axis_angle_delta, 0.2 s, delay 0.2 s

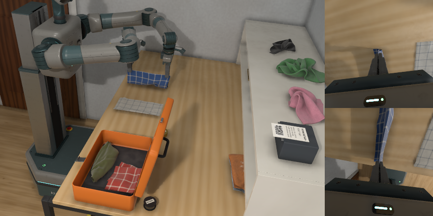R 412 147 107, 0 13 -99, -1 -99 -13, 3. L 650 146 106, -1 13 -99, 0 -99 -13, 3. Base. Camera 875 -1582 1068, -11 81 -57, 98 18 6

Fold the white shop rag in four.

right position: 0.0 -3.2 -2.7; rotation: 1.00 0.04 0.00 3.8; gripper: 0.6
left position: 0.0 -3.2 -2.6; rotation: 0.99 -0.16 0.01 4.1; gripper: 0.5
base: 0.0 0.0 0.0
